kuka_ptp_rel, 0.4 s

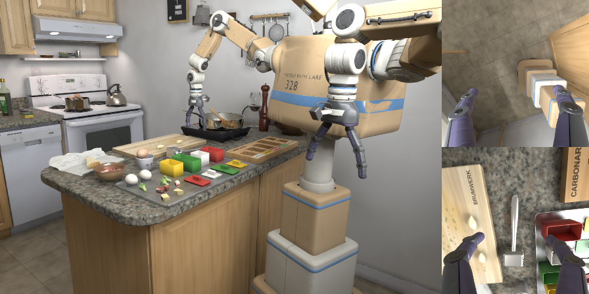R joints -14 127 -55 104 -16 22 4, 159 -634 1050, 0 0 -100, -18 98 0, 109, tips 0 -63 146, 0 62 147. L joints 114 48 -101 133 -84 16 -95, 294 284 1140, 0 0 -100, 0 -100 0, 126, tips 0 75 146, 0 -74 147. Torso joints 658. Base. Camera 912 747 1376, -53 -81 -27, -84 54 1

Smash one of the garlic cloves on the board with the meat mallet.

R: PTP_REL {A1 -5.04, A2 -7.29, A3 4.21, A4 -4.26, A5 -0.85, A6 -3.47, A7 -2.26}
R: GRIP(85.2)
R: SET_thumb({thumb_x 0.0, thumb_y 7.4, thumb_z 0.2})
R: SET_index({index_x 0.0, index_y -14.2, index_z 0.1})
L: PTP_REL {A1 0.00, A2 0.07, A3 -0.02, A4 0.01, A5 0.00, A6 -0.02, A7 -0.06}
